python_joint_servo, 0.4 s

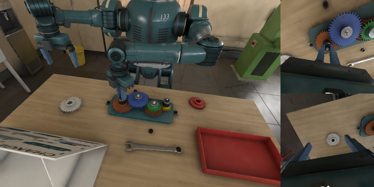R joints 99 76 -79 116 -79 107 -138, 366 -347 182, 0 0 -100, -1 100 0, 110. L joints 92 1 -91 84 -88 89 -131, 415 -80 78, 0 0 -100, 56 83 0, 16. Torso joints 353. Base. Camera 822 56 502, -71 -10 -69, -16 99 3
right.servo_j([1.734, 1.322, -1.372, 2.031, -1.371, 1.876, -2.406])
right.gripper.move(0.110)
left.servo_j([1.608, 0.019, -1.591, 1.473, -1.530, 1.558, -2.285])
left.gripper.move(0.016)
torso.move(0.353)
base.move(0.000, 0.000, 0.000)

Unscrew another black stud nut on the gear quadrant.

left.servo_j([1.609, 0.019, -1.591, 1.473, -1.528, 1.557, -2.192])
left.gripper.move(0.010)
